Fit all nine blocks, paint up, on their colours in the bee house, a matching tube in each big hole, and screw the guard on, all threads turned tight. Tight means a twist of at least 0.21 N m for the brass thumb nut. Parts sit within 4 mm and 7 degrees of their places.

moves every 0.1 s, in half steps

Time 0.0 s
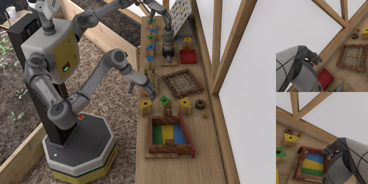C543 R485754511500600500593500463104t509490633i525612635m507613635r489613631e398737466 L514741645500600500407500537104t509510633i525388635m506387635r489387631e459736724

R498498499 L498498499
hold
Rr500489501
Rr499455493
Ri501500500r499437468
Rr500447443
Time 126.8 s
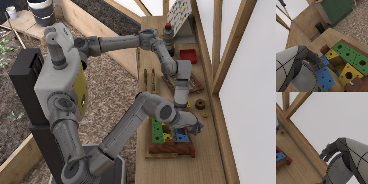C543 R526733428500600500595500531065t512510634i525592635m507592635r489543571e432721382 L528783501500600499514501599054t512487634i526418635m507416636r489453560e495738604

L496502499t497477496
L497506503t497477496i500511498
L497508503t497477496
L499508502t497477496
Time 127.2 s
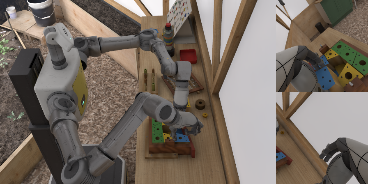C543 R526733428500600500595500531065t512510634i525592635m507592635r489543571e432721382 L528785500500600499514501599054t512487634i527418635m508416636r489453560e495739604

L498506501t497477496
Lt497477496
Lt497477496
Lt497477496
Lt497477496
L497500503t497477496
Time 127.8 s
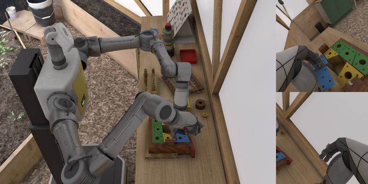C543 R526733428500600500595500531065t512510634i525592635m507592635r489543571e432721382 L528786500500600499514501599054t512487634i527418635m508416636r489453560e495740604

L497516503t497477496
L497534505t498477496
L498544507t498477496
L499542511t498477496
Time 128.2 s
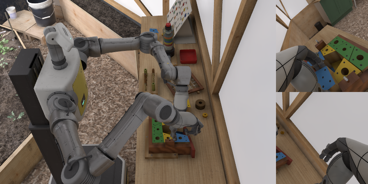C543 R526733428500600500595500531065t512510634i525592635m507592635r489543571e432721382 L528793501500600499514501599054t512487634i527418635m508416636r489453560e495744604

L498534509t498477496e499516498
L497524505t498477496
L499512502t498477496
Lt498477496
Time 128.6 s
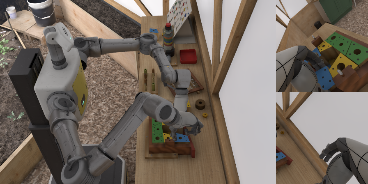C543 R526733428500600500595500531065t512510634i525592635m507592635r489543571e432721382 L528798502500600499514501599054t512487634i527418635m508416636r489453560e495746605

Lt498477496m499512497
L497496503t498477497
Lt498483498i499508499m499509498
Lt499494500i500503500m500503500
Lt500501500i500499500m500499500
hold
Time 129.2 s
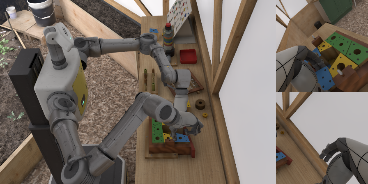C543 R526733428500600500595500531065t512510634i525592635m507592635r489543571e432721382 L528798502500600499514501599056t512488634i527417636m508415636r489453560e495746605

Li500499500m500499500
Lt500501500i500499500m500499500
Lt500502500i500497500m500497500
Lt499504500i500493500m500495500r500501503
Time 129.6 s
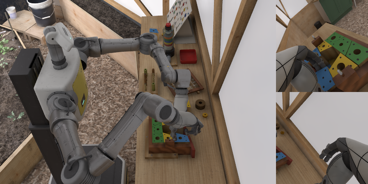C543 R526733428500600500595500531065t512510634i525592635m507592635r489543571e432721382 L528798502500600499514501599061t512490634i527415635m508412636r489453560e495746605

Lt500502500i499494500r500503506
Lt500499500i499496500m499498500r500503507
L498494501r500502507
L498474501t500498500
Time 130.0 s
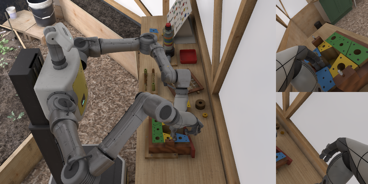C543 R526733428500600500595500531065t512510634i525592635m507592635r489543571e432721382 L528797502500600499514501599065t512490634i526410635m507409636r489457569e495746605

L499452502r500500503
L497444503t500499500
L497452503r500500501
L498470501
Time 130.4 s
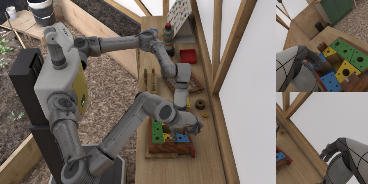C543 R526733428500600500595500531065t512510634i525592635m507592635r489543571e432721382 L528787502501600499514501599064t512490634i526409635m507409636r489457571e495741605

hold
L499498502
hold
L497498503
L496498501e500530492
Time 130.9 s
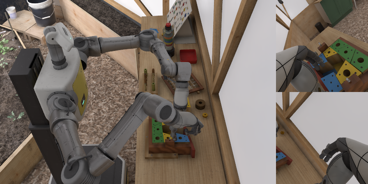C543 R526733428500600500595500531065t512510634i525592635m507592635r489543571e432721382 L528787502500600499514501599064t512490634i526409635m507409636r489457571e495740605

Le497570482
Le493590475
Le489588470
Le487584462
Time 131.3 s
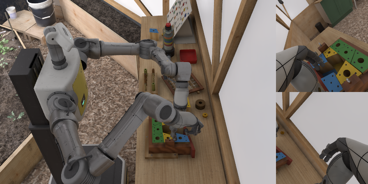C543 R526733428500600500595500531065t512510634i525592635m507592635r489543571e432721382 L528787502500600499514501599064t512490634i526409635m507409636r489457571e494756602

Le483580457
Le488554464
hold
L499498502
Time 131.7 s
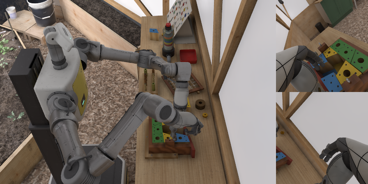C543 R526733428500600500595500531065t512510634i525592635m507592635r489543571e432721382 L528787502500600499514501599064t512490634i526409635m507409636r489457571e491767596

hold
hold
L495476505t500501500i499498500m500498499
L492456515500498500500t499505500i499494500m500495499
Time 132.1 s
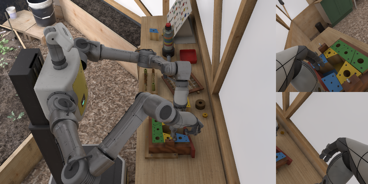C543 R526733428500600500595500531065t512510634i525592635m507592635r489543571e432721382 L528784502500600499514501599065t512490634i526408636m507408635r489457571e492767596

L481454537t499507500i500492500m500492500
L472468562500496500500m500494500
L461484590500494500500
L452496609500494500500
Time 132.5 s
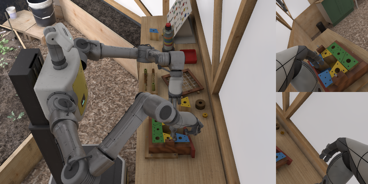C543 R526733428500600501595500531065t512510634i525592635m507592635r489543571e432721382 L522779516501600499511501599079t511496634i526401636m507401635r489457571e490766607

L447502621501494502500
L446504624501494502500
L446506624501494502500
L446506624501494502500
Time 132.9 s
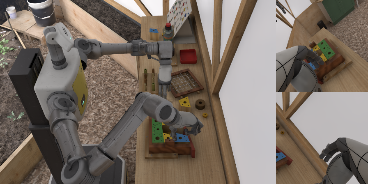C543 R526733428500600501595500531065t512510634i525592635m507592635r489543571e432721382 L512779538502600499507501600079t511496634i526401636m507401635r489457571e479771631

L446506624501494504500
L444506624503494503500e419506602
L446506626502492501500e410502599
L446506626501492502500
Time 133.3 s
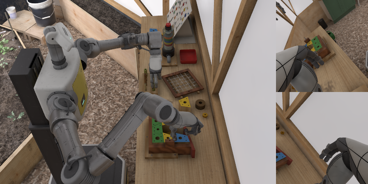C543 R526733428500600501595500531065t512510634i525592635m507592635r489543571e432722382 L500781566502600499501501600079t511496634i526401636m507401635r489457571e462772653

L446504624501494502500
L448504625501492502500
L453506626503490503500e382476575
L458506629503486503500e379476564
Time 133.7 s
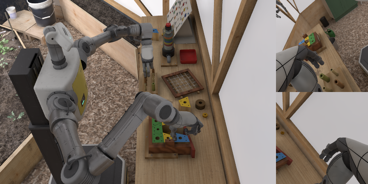C543 R526733428500600501595500531065t512510634i525592635m507592635r489543571e432722382 L491782589501600499495501600079t511496634i526401636m507401635r489457571e437768671

L467506630501482502500e378476552
L475506632501476502500e382480540
L484506634502472501500e396486528
L492506633502468501500e407494518
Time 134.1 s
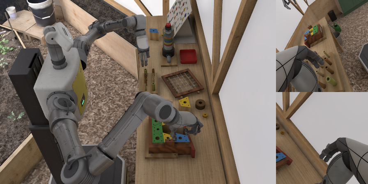C543 R525733429500600500595500531065t512510634i525592635m507592635r489543571e432722382 L485783619501600499477502597079t511496634i526401636m507401635r489457571e412765680

L503504632502462501500e426500509
L511504634502456501500
L519506632502454501500
L525506632502452501500
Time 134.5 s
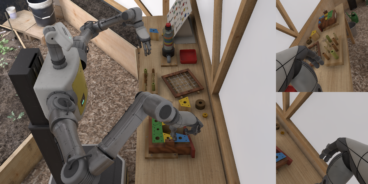C543 R526733429500600500595500531065t512510634i525592635m507592635r489543571e432722382 L488784643501600498452502588079t511496634i526401636m507401635r489457571e398766681

L529504631502450501500
L529504631502448501500
L529504631502448499500
L527506632502448499500
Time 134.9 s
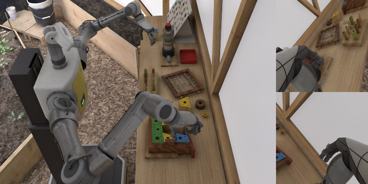C543 R526733429500600500595500531065t512510634i525592635m507592635r489543571e432722382 L495785673500600498421501562079t511496634i526401636m507401635r489457571e395765681

L527506632504448499500
L529504631504448501500
L529504631504448501500
L529504629504448499500
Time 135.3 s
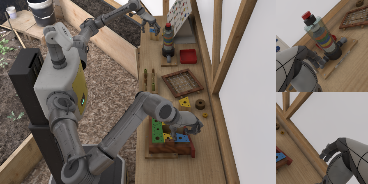C543 R526733429500600500595500531065t512510634i525592635m507592635r489543571e432722382 L501787700499600499404500529079t511496634i526401636m507401635r489457571e399762682

L528504627504450499500
L526502619504454499500
L520504600504460499500
L514506579504468499500
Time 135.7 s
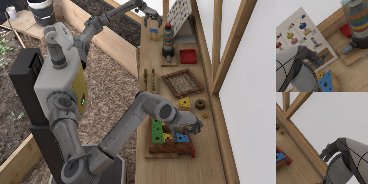C543 R526733429500600500595500531065t512510634i525592635m507592635r489543571e432722382 L506788722500600499400500499079t511496634i526401636m507401635r489457571e407758682

L508516550504480499500
L503522526502488499500
L501518510
L499506502
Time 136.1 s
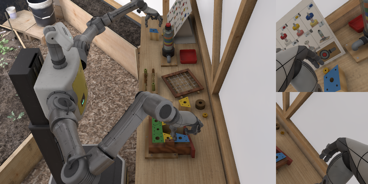C543 R526733429500600500595500531065t512510634i525592635m507592635r489543571e432722382 L507791728500600499400500492079t511496634i526401636m507401635r489457571e410758682

hold
hold
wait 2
L497498497
L498496494
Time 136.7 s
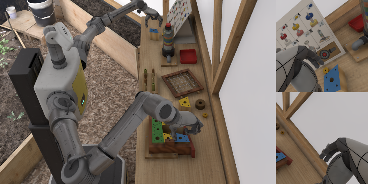C543 R526733429500600500595500531065t512510634i525592635m507592635r489543571e432722382 L507792728500600500400500492079t511496634i526401636m507401635r489457571e410759682

hold
hold
L498498499
hold
L499510496
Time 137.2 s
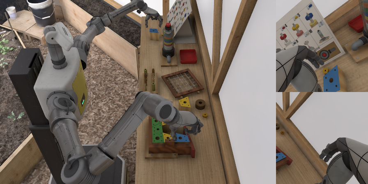C543 R526733429500600500595500531065t512510634i525592635m507592635r489543571e432722382 L507792727500600500400500492079t511496634i526401636m507401635r489457571e410759682

L502530491499502498500
L501542489500504500500
L500542494
L499528498
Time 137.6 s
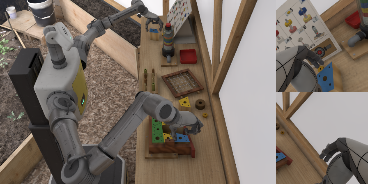C543 R526733429500600500595500531065t512510634i525592635m507592635r489543571e432722382 L508800726499600500400499494079t511496634i526401636m507401635r489457571e410763681

hold
L497500497501500498500
L497496497
hold
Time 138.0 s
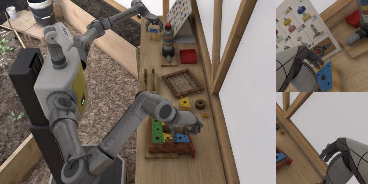C543 R526733429500600500595500531065t512510634i525592635m507592635r489543571e432722382 L508801726500600500400500494079t511496634i526401636m507401635r489457571e409764681

Lt501496500i500503500m500504500
Lt501494500i500505500m500505500
Lm500505500
Lt501495500i500505500m500505500
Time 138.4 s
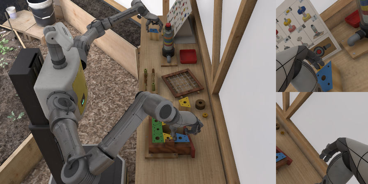C543 R526733429500600500595500531065t512510634i525592635m507592635r489543571e432722382 L508801726500600500400500494069t512491634i526406635m507406635r489457571e410764681

Lt501495500i500505500m500505500
Li500505500m500505500
Lt500500501i500505500m500505500
Lt500501500i500505500m500505500
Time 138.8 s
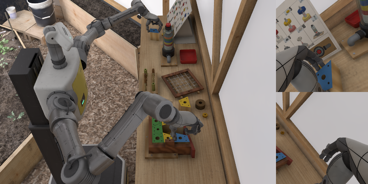C543 R526733429500600500595500531065t512510634i525592635m507592635r489543571e432722382 L508801726500600500400500494060t512488634i526412635m507413635r489457571e410764681

Li500505500m500505500
Lt500501500i500505500m500505500
Li500505500m500505500
Li500499500m500505500
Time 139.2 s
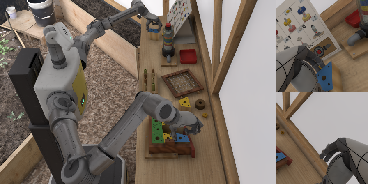C543 R526733429500600500595500531065t512510634i525592635m507592635r489543571e432722382 L508801726500600500400500494056t512490634i526417636m507419635r489457571e410764681

Lm500505500
Lt500498500i500502500m501500500
Lt501490499i499507499m500503499r500500499
Lt501481498i499511498m500507497r500500497
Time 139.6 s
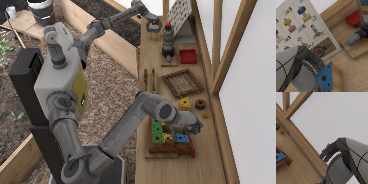C543 R526733429500600500595500531065t512510634i525592635m507592635r489543571e432722382 L508801726500600500400500494054t512489634i526418635m507420635r489457570e410764681

Lt501477497i499511498m499510497
Lt501478497r500500497
Lt501477497i499513498m499512497r500500497
Lt501477497r500500497
Lt501477497r500500497
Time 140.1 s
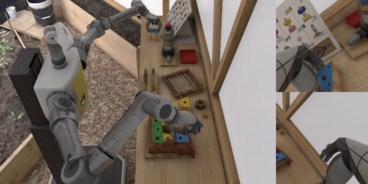C543 R526733429500600500595500531065t512510634i525592635m507592635r489543571e432722382 L508801726500600500400500494052t512488634i526419635m506421635r489457566e410764681

Lt501477497i499512498m500511497r500499497
Lt501477497r500499497
L498484499t501477497r500499497
L498462499t501477497r500499498
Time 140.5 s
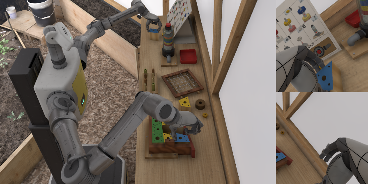C543 R526733429500600500595500531065t512510634i525592635m507592635r489543571e432722382 L508800726500600500400500494052t512488634i526419635m507421635r489456562e410764681

L499432496t501476497
L499408496t501476497r499498499
L497394497t501476497
L496392499t501476497
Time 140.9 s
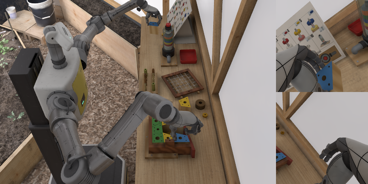C543 R526733429500600500595500531065t512510634i525592635m507592635r489543571e432722382 L508784726501600500400501494052t512488634i526419635m507421635r489454560e410755682

L498392499t501476497e514432506
L498392499t501476497e520430505
L498390499t501476497
L497392497t501476497
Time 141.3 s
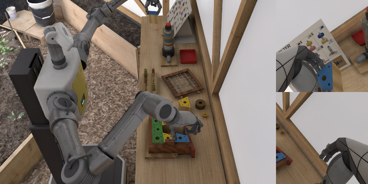C543 R526733429500600500595500531065t512510634i525592635m507592635r489543571e432722382 L508762726500600500400500494052t512488634i526419635m507421635r488453560e414742683

L496394493t501476497
L496392487t501476497
L499402467t501476497
L502424441t501476497
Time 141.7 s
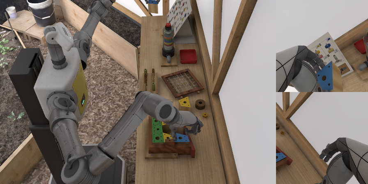C543 R526733429500600500595500531065t512510634i525592635m507592635r489543571e432722382 L508741723500600500400500494052t512488634i526419635m507421635r488453560e418730682

L504450412t501476497
L505472386t501476497
L507484371t501476497
L507488365t501476497
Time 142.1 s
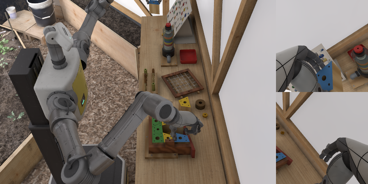C543 R526733429500600500595500531065t512510634i525592635m507592635r489543571e432722382 L510734702500600501400500493052t512488634i526419635m507421635r488453560e413730683

L509488364t501476497
L509490364t501476497
L509488364t501476497
L507488365t501476497
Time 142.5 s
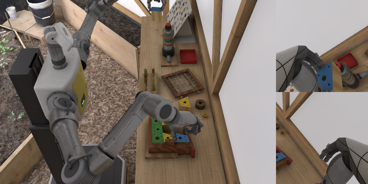C543 R526733429500600500595500531065t512510634i525592635m507592635r489543571e432722382 L513732674500600501400500493052t512488634i526419635m507421635r488453560e414729682

L507488365t501476497
L507488365t501476497
L509488364t501476497
L510488366t501476497
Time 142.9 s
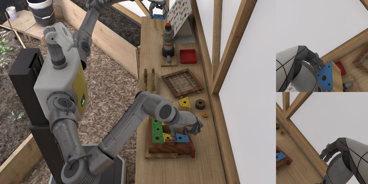C543 R526733429500600500595500531065t512510634i525592635m507592635r489543571e432722382 L515730647500600501400500493052t512488634i526419635m507421635r488453560e419721680

L511490366t500476497
L511490366t500476497
L509492364t500476497
L507492365t500476497e602492450
